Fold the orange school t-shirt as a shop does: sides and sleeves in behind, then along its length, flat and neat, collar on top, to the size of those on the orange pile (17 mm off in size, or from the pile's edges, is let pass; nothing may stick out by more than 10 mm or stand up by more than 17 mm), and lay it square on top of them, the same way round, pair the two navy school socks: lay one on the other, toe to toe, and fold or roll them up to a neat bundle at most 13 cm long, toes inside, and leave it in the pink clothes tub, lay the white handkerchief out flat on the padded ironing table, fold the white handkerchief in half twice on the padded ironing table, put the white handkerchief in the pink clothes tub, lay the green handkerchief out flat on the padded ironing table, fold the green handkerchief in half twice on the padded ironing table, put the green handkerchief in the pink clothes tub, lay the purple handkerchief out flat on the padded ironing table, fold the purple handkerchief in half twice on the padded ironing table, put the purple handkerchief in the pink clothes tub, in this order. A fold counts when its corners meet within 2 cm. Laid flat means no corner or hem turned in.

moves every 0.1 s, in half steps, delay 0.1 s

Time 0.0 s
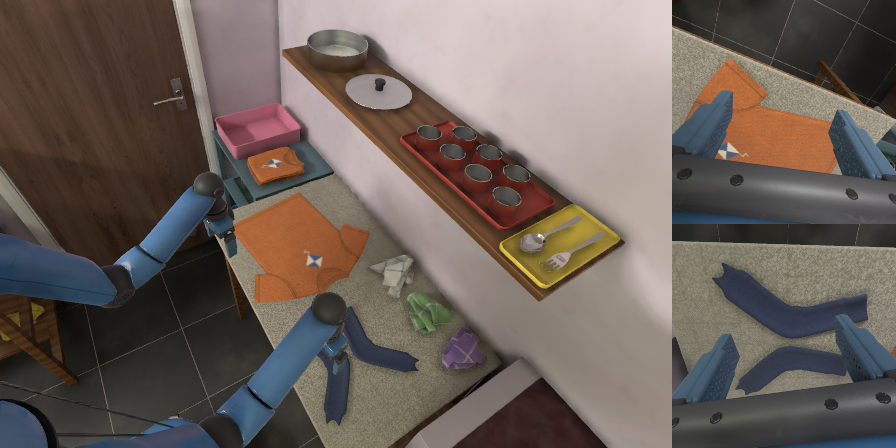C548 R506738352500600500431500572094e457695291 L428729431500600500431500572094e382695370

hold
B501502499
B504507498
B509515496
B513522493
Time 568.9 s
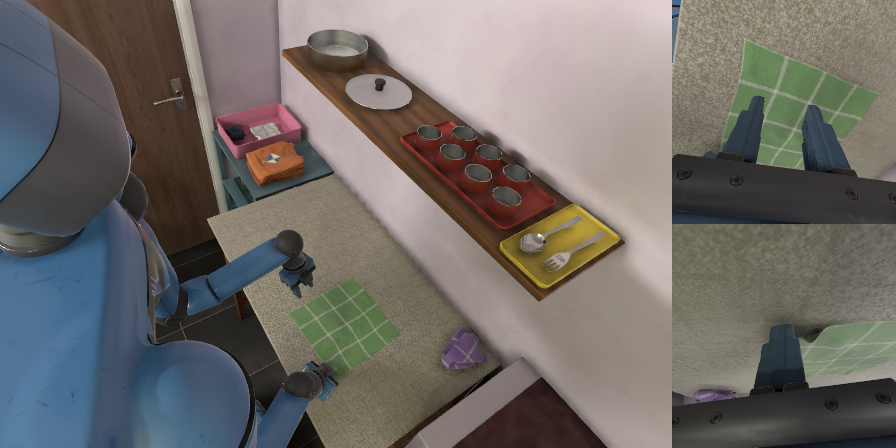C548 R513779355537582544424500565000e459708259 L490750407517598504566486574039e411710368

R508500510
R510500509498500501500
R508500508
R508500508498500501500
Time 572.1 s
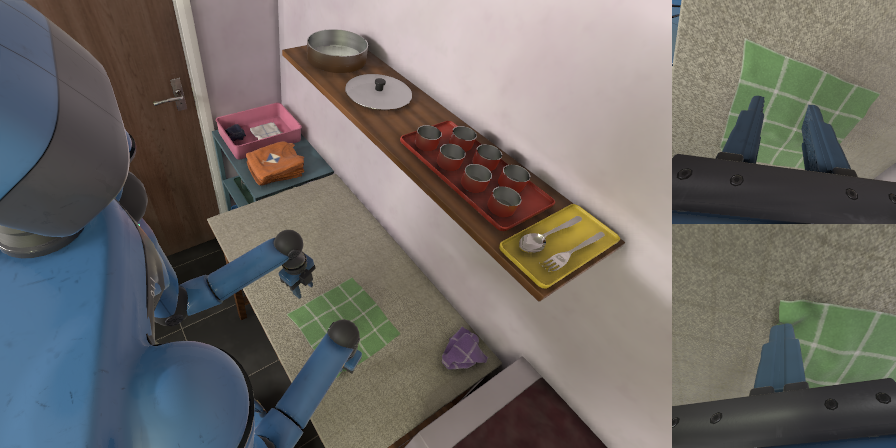C548 R519770357505600507415501553000e473710286 L490750407517598504566486574039e411710368

hold
R494520492497494503500
R489538485492490506500
R488544483490490506500
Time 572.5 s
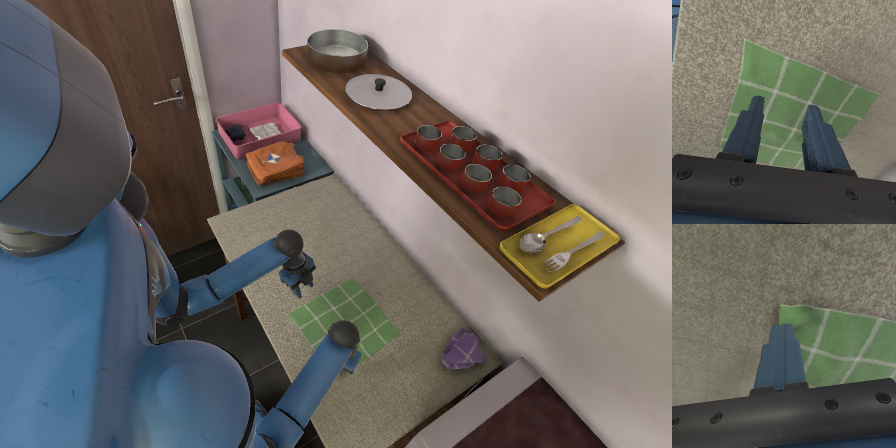C548 R519773356503600505414500550000e473710286 L490750407517598504566486574039e411710368

R489540485491490504500
R492530490
R497518497498498501500
R500512498
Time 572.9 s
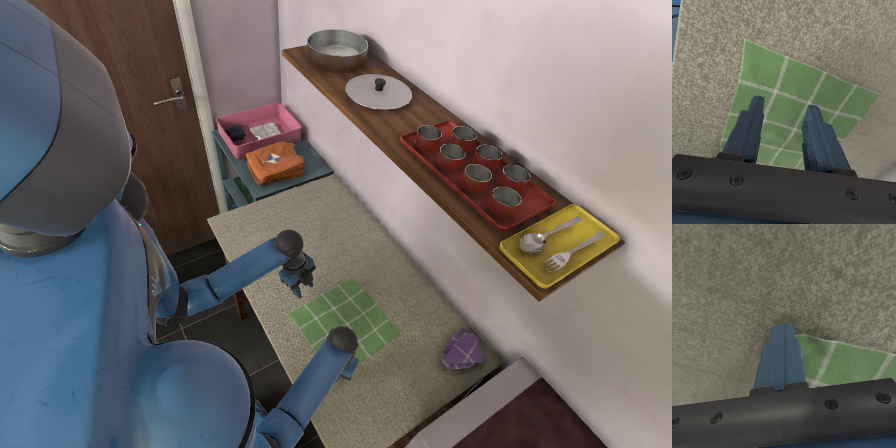C548 R517781354501600500411501546000e474710287 L490750407517598504566486574039e411710368

R500512500
R497506497
R491502494
R490500491
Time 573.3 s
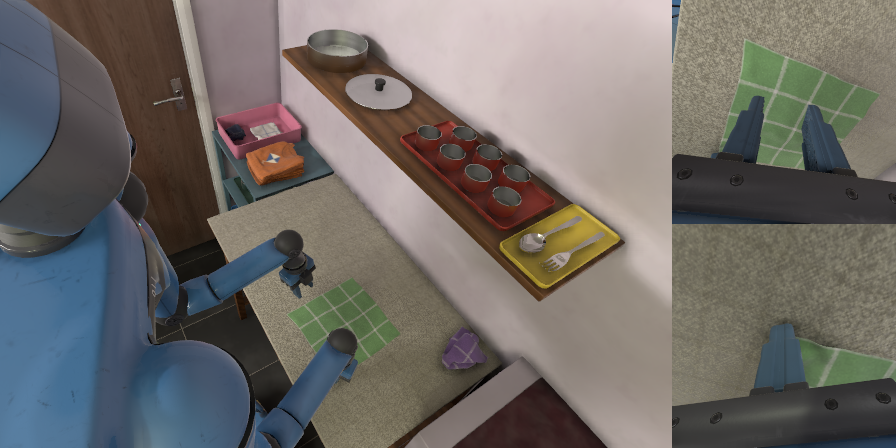C548 R516783353500600500411500546000e474710287 L490750407517598504566486574039e411710368

R490500491
R492500492
R493496494
R500486502
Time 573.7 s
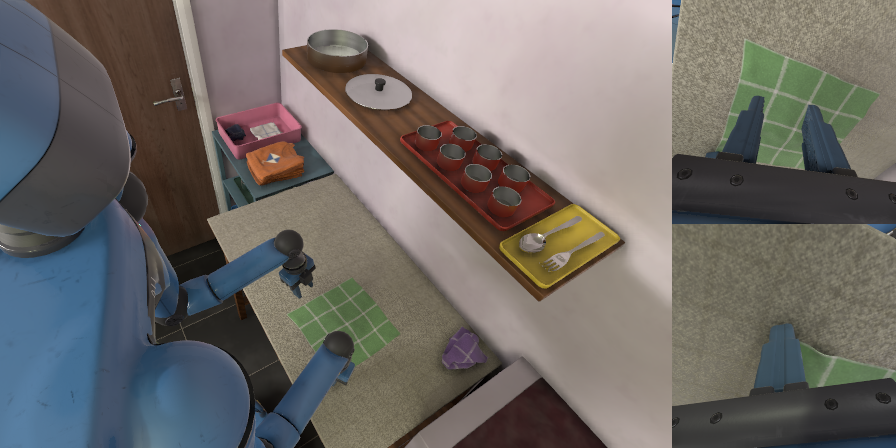C548 R514783351500600500411500546000e473710285 L490750407517598504566486574039e411710368

R508476508
R518480519
R526492527
R530498530
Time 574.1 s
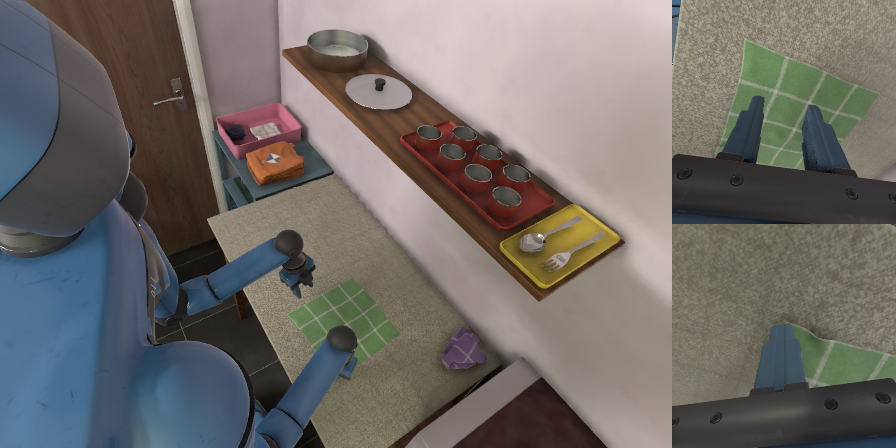C548 R517779354500600500411500545000e474710287 L490750407517598504566486574039e411710368

R528498530
R515504514
R500512498
R492516490
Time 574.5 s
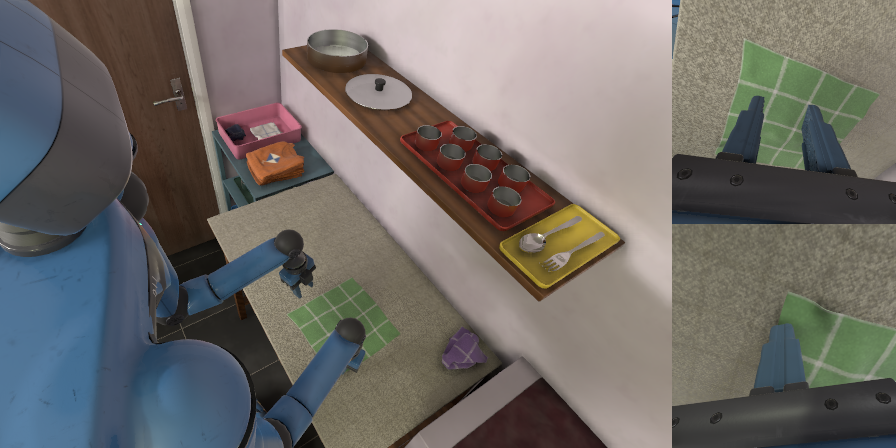C548 R522780359500600499411500545000e478708293 L490750408517599504566486574039e411710368

R492516490
R496510493
R499498498502498499500
R506472510505490497500
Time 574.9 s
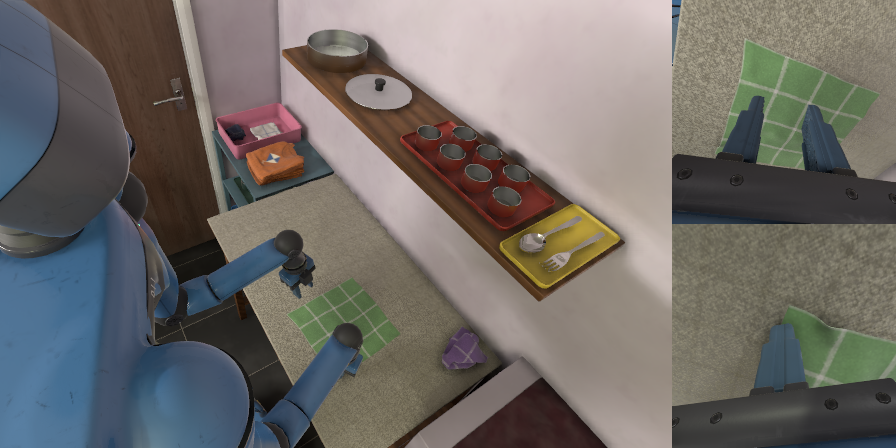C548 R520782357501600500411500545000e477709291 L490750407517598504566486574039e411710368

R514446520507480498510
R516440527505474497500
R512446528503472497520
R507448529501472494500
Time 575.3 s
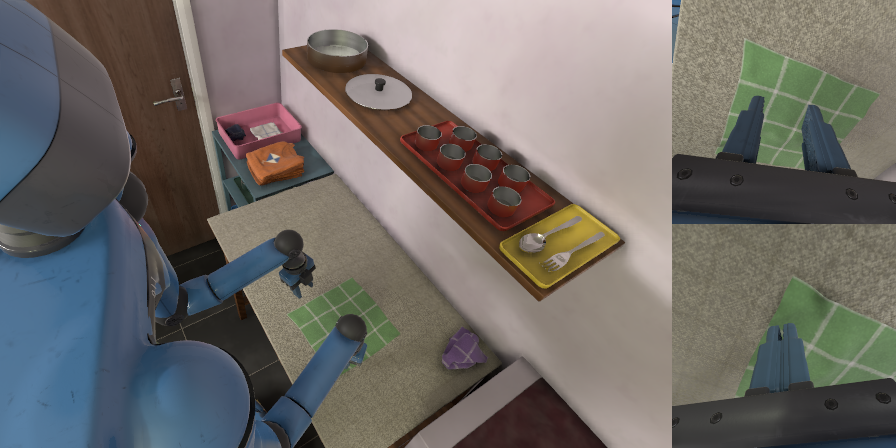C548 R523772361502600504405501531010e477709292 L490750407517598504566486574039e411710368

R507446529501470494513
R510448527501470496500
R508452527501472496500
R504470516501484496500
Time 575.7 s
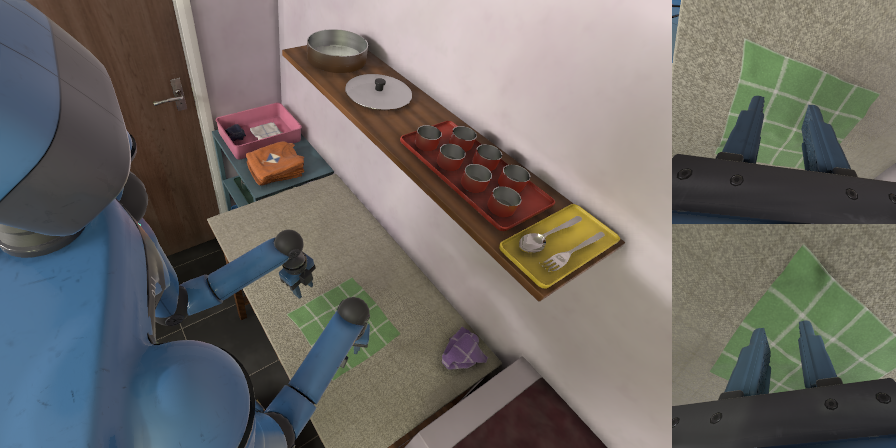C548 R525760368505600506400505508030e479708296 L490750407517598504566486574039e411710368

hold
R500500500
hold
R503498503500498500503 L505498503500500500503
R526490513500486500500 L528494519501506502500
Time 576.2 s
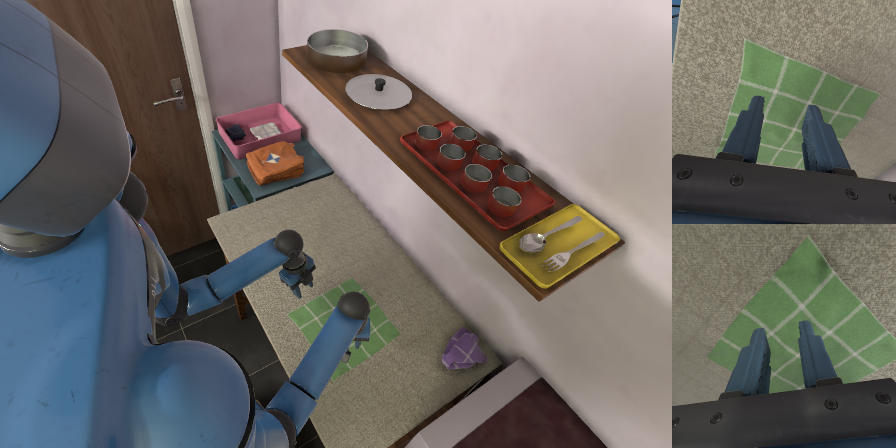C548 R525758369506600507400506504030e480707297 L490750407517598504566486574039e411710368

R551482525498474500506 L552492538500512506500
R562478532496470499500 L566492548500512506500
R562478532496468499509 L568492548500512506500
R561478530496468499500 L566490548500514508500
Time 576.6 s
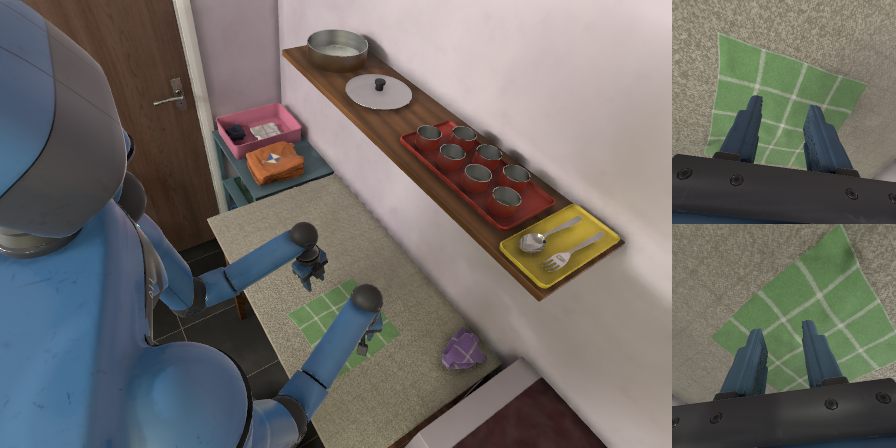C548 R536754375505600506401506484040e489702307 L502749416513599503572488569042e428708378

R559476529496470499504 L564486547500514506503
R557474529496470499500 L563486545503514505500
R559476529497468497503 L563488545502514507500
R558478531497468497500 L565488545502512507500
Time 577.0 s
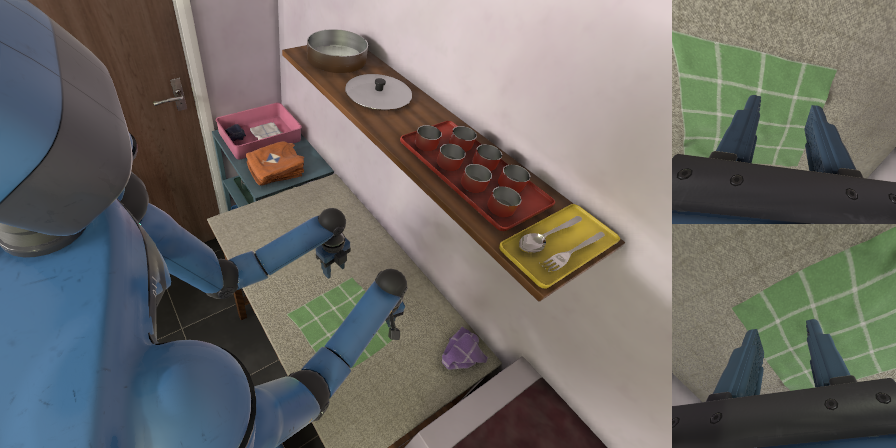C548 R548749381504600504407505464043e497697315 L514747425509600502579492561045e441703385

R555478528498472500500 L561488544501512504500
R535486517498484500500 L539494526501508502500
R511494505
hold
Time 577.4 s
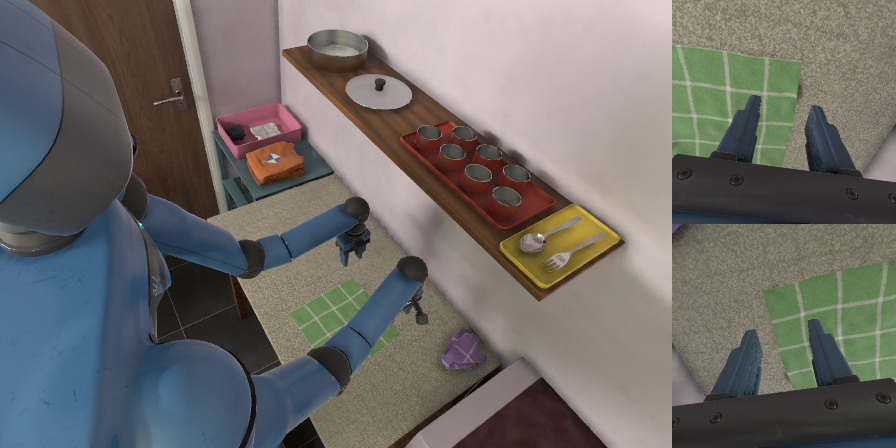C548 R559745386504600503416505446046e505688323 L527745434504600502584495554045e455694393

hold
hold
hold
L501500502
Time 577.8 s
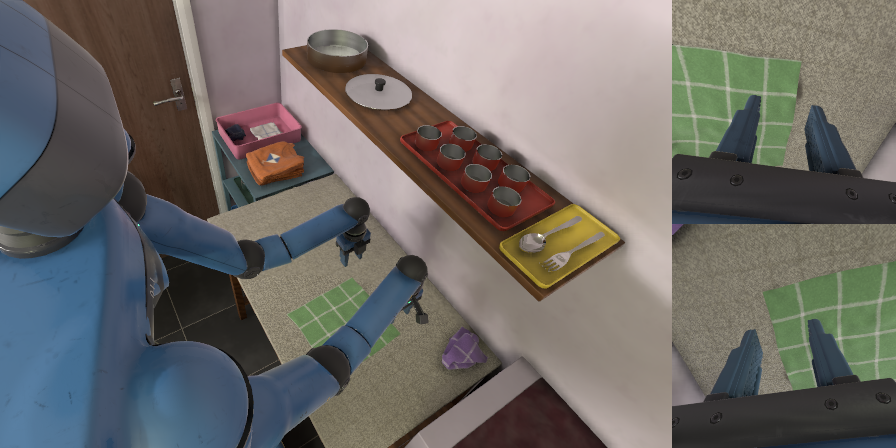C548 R558745386505600503416505446046e505688323 L526745433505600503584494554045e454694393

hold
hold
hold
hold
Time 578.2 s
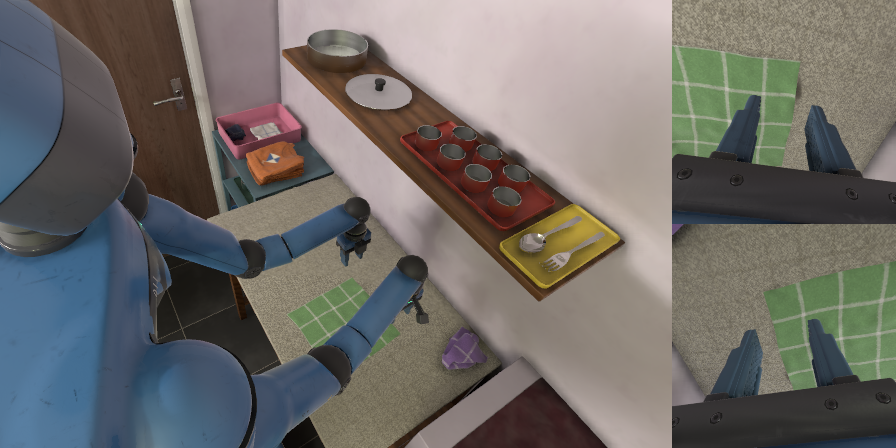C548 R559745386504600503416505446046e505688323 L527745434505600503584495554045e454694393

hold
hold
hold
hold
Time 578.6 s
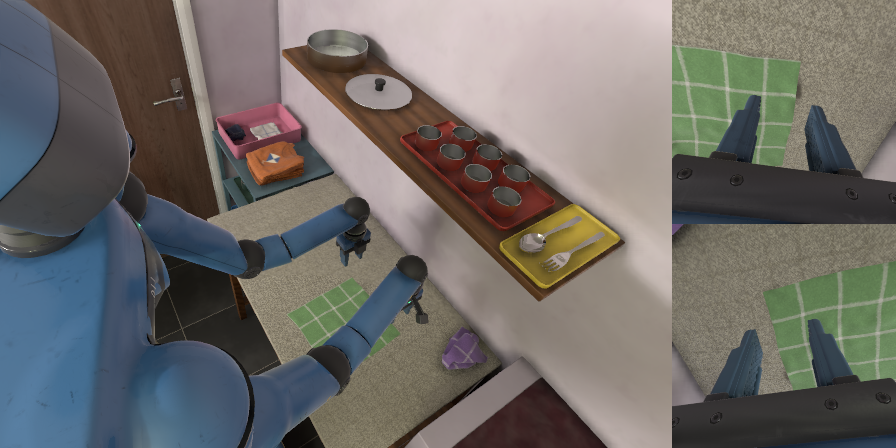C548 R559745386505600503416505446046e505688323 L526745434505600503584495554045e454694393

hold
R498502500 L499502498
R500514500e500516498 L500514498e502514500
R500530500e500532498 L500530500e501530502
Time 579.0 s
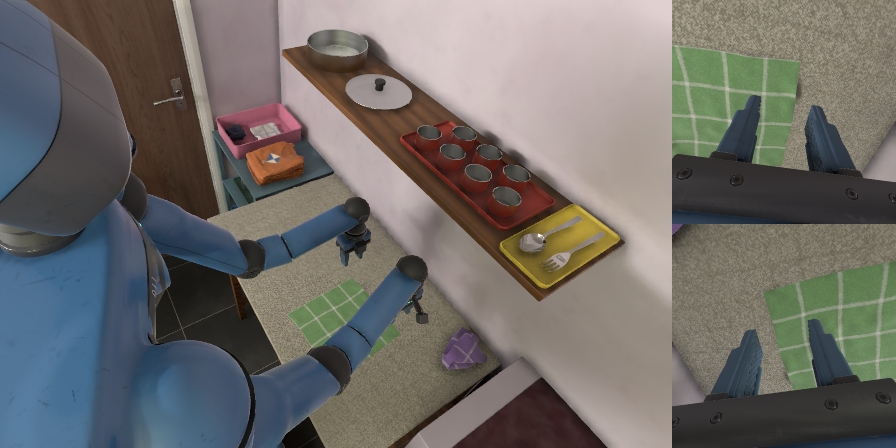C548 R559745386505600503416505446046e505688323 L526745434505600503584495554045e454694393

R500542500500498500500e500542498 L500542500e500540502
R500550500e500542498 L500552500e500540500
R500548500e500540500 L500548500e500540500
R500540500e500540500 L500540500e500538502
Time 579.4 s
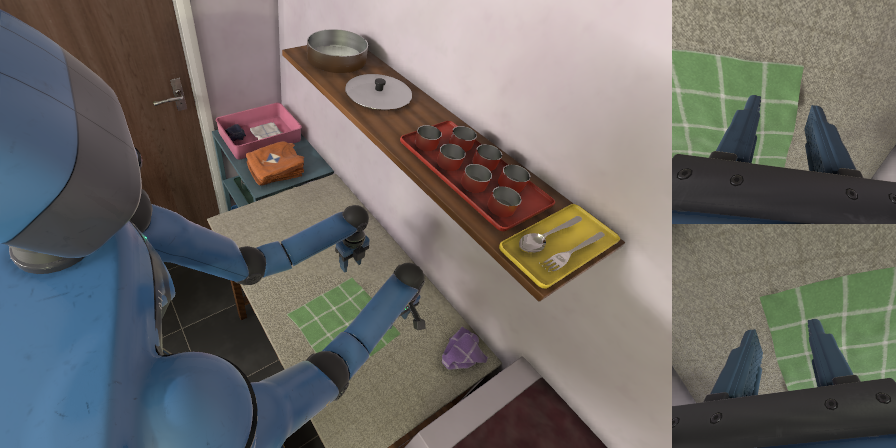C548 R558755386504600503417505445046e505696323 L526754434504600503584495554045e454702393

R500536500e500540500 L498536500e500538502
R500538500e500540500 L498536500e500538500
R500536500e500540500 L500536500e500538500
R500536500e500540500 L500538500e502538500
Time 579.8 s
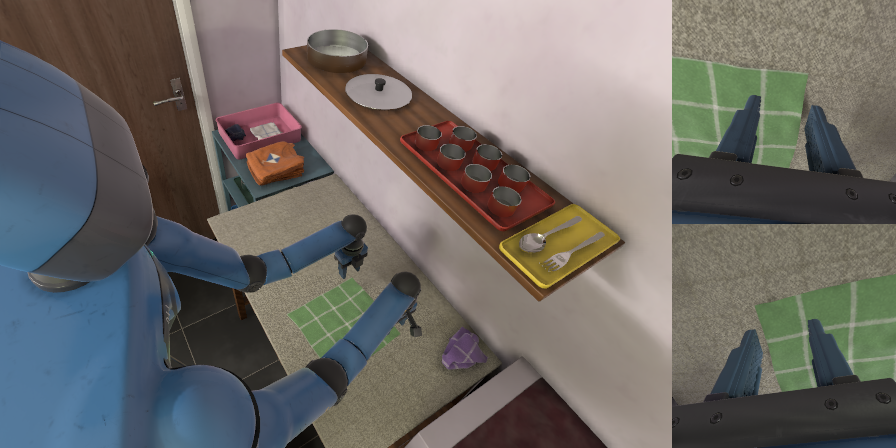C548 R559764386505600503417506445046e505705323 L526763434505600503584495554045e454711393

R500536500e500540500 L500536500e500538500
R500526500e500540500 L500526500e502538500
hold
hold
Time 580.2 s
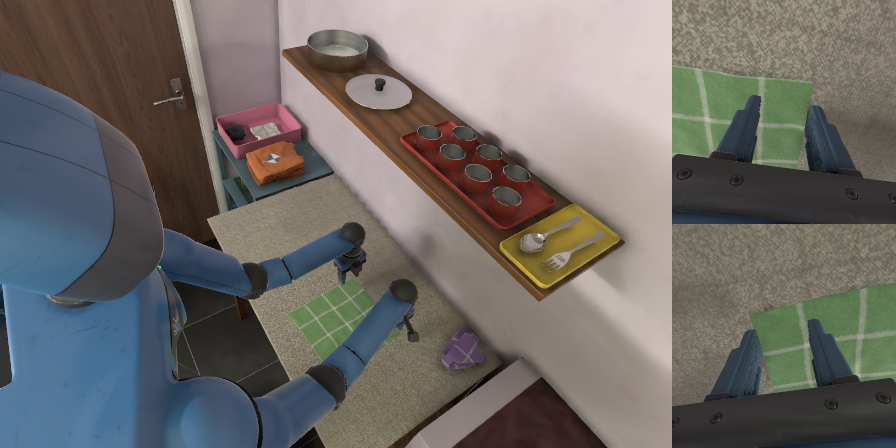C548 R559771386505600503417506445046e505714323 L526771434504600503584495554045e454719393

hold
hold
hold
R512518509499500504497 L508518508497500503500
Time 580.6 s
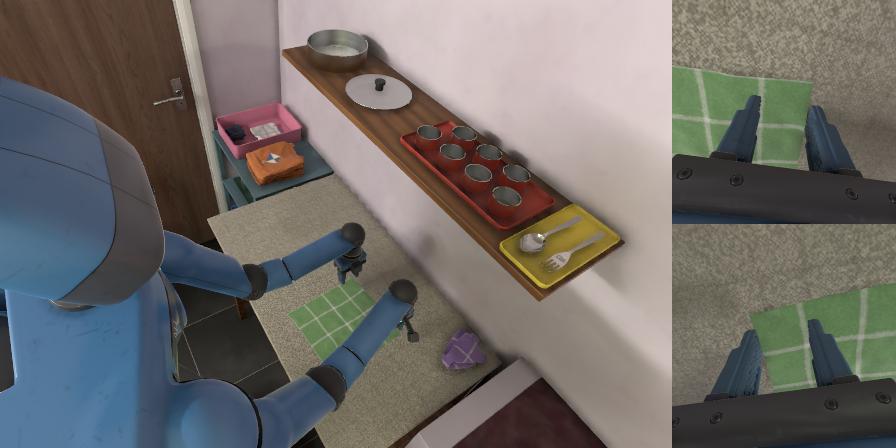C548 R559771386505600503417506445046e505714323 L526771434505600503584495554045e455720393

R524534519497500505500 L516534518497500505495
R530536522497500505500 L519536521497498505500
R526534521497500505500 L518534519497498505500
R517526515499500504497 L511526513
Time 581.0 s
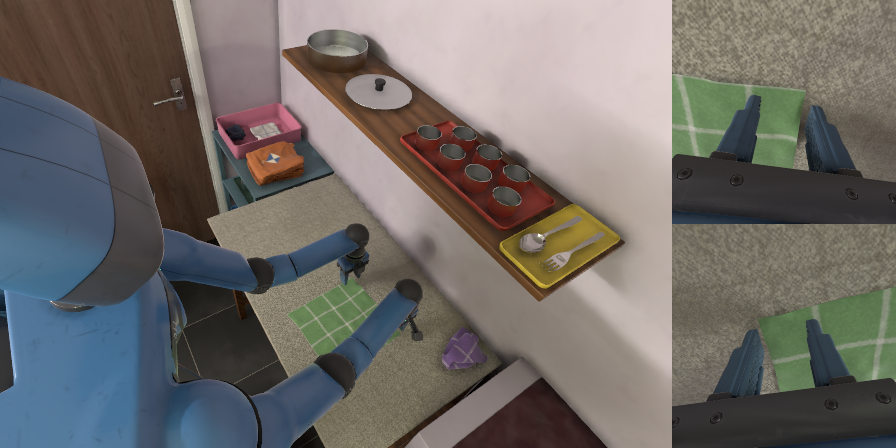C548 R564778390500600500416501445043e514701331 L530778437501600500583499555045e461713398

R505516503 L503518505
R499514498 L498514500
R499514498500500498495 L499512498500500500496
R498510500 L499510498
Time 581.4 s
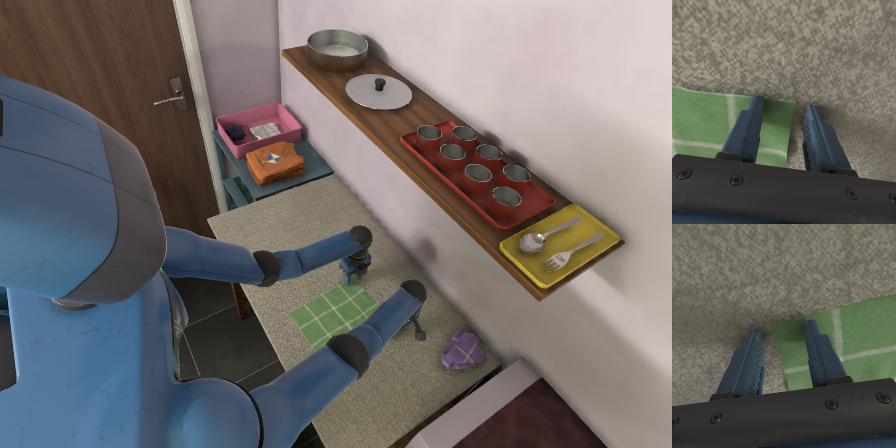C548 R565782391499600500416499445040e516696334 L531782439500600500583500555040e463712399

R498506500500500500496 L498506500500500500495
R497504497 L497504497
R497504497500500500495 L497504497500500500496
R495504497 L495504497
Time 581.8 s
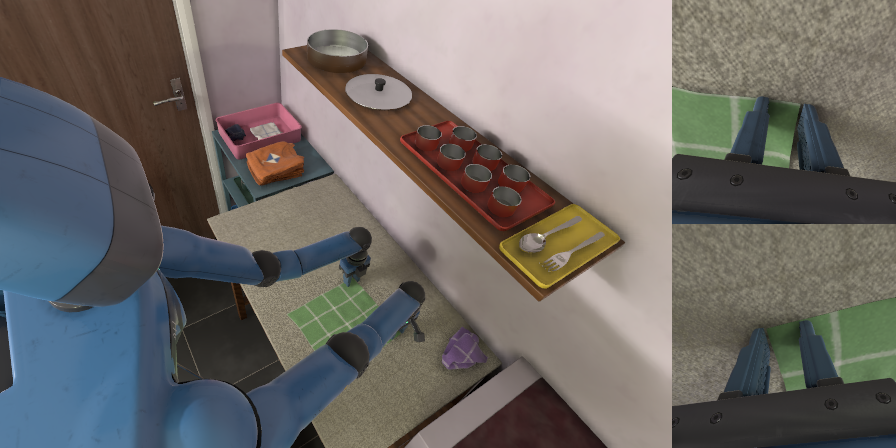C548 R565783391500600500416500445031e516696334 L530783438500600500583500555030e463712399

R495504497500500500496 L495504497500500500495
R495504497 L495504497
R495504497500500500495 L494504499500500500496
R495504497 L493504496
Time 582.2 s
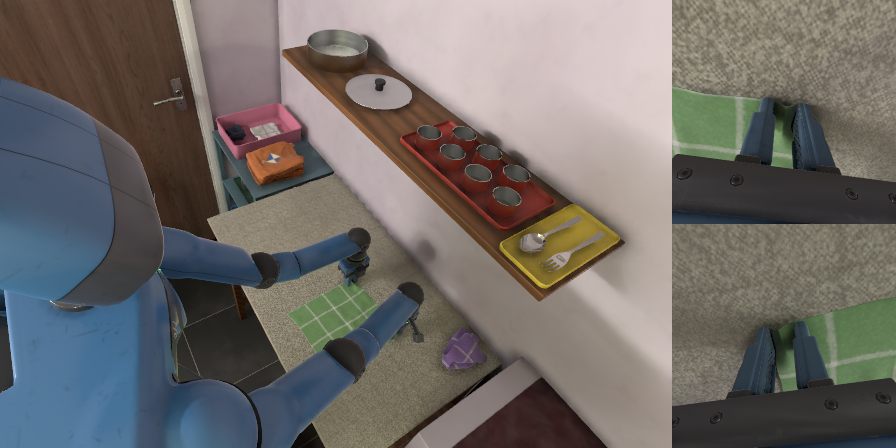C548 R564783390500600500416500445022e515699332 L530783438500600500583500555021e462713398

R495504497500500500496 L495504497500500500496
R493504496 L495504497
R495504497500500500497 L495504497500500500496
R495504497 L495504497
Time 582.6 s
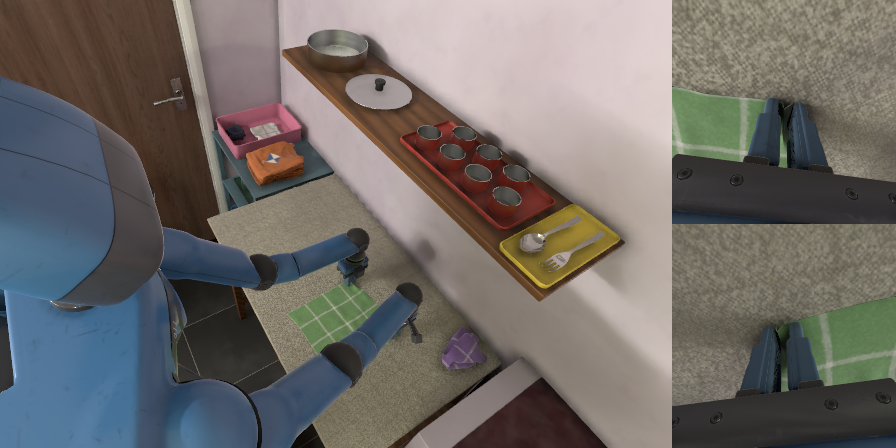C548 R563783390500600500416500445013e513702331 L529783437500600500583500555013e460714397

R495504497500500502497 L495504497500500500497
R493504496 L493504496
R495504497500500500495 L495504497500500500495
R495504497 L495504497
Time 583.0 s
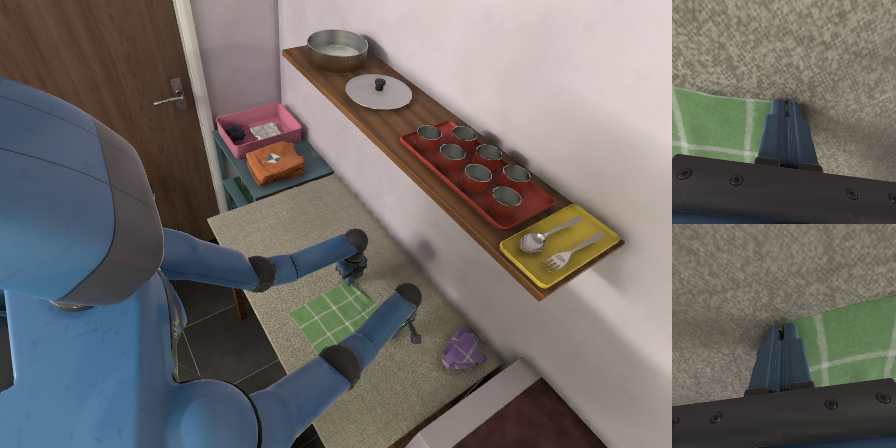C548 R562783389500600500416500445004e512703330 L528783437500600500583500555002e459715396

R493504496 L493504496
L493504496
hold
R497504497
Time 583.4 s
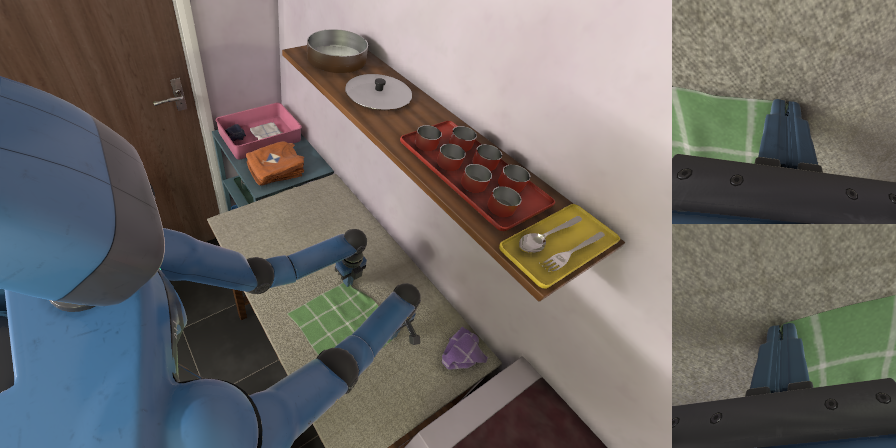C548 R561783389500600500416500445002e511705329 L527783436500600500583500555002e458716396

hold
hold
R495488497500500498500 L495488497500500498500
R493474496503500495500 L493474496503500495500
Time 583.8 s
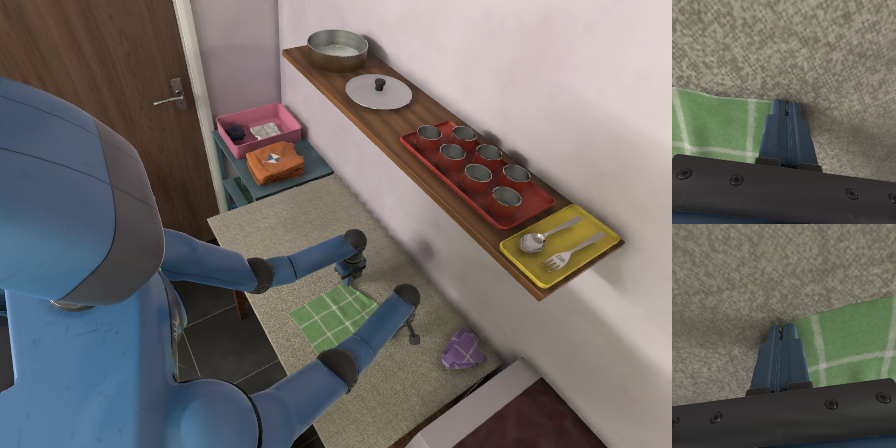C548 R561783389500600500416500445002e511705329 L527783436500600500583500555002e458716396

R493464496506500493500 L493464496504500493500
R491462494506500491500 L491462494504500491500
R486460490507500489500 L486460490507500489500
R477458484507500487500 L477458484509500488500
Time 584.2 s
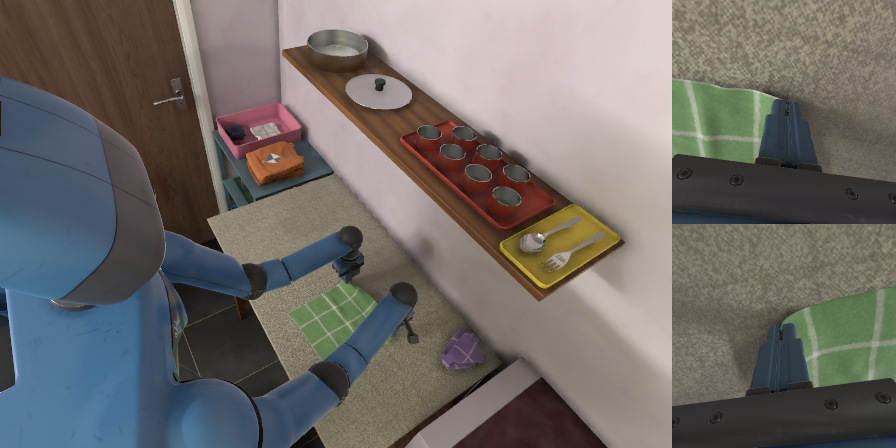C548 R560776388505600504417507445002e506713324 L525776435506600503583493555002e453721393

R474456481508500485500 L474456481510500486500
R470456478510500484500 L472456479510500484500
R463464474511500482500 L463464474510500484500
R456474470511500482500 L456474468513500483500
